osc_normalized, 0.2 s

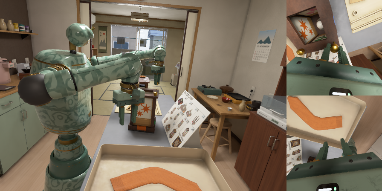R 419 -419 1120, 0 0 -100, -86 -51 0, 40. L 587 132 1153, 0 -1 -100, 60 80 -1, 24. Base. Camera 444 -992 1405, 5 95 -30, 100 -2 7

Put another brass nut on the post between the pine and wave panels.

[0.000, 0.000, 0.000, 0.000, 0.000, 0.000, 0.27, 0.004, -0.012, 0.002, 0.001, 0.003, 0.065, 0.74, 0.000, 0.000, 0.000]
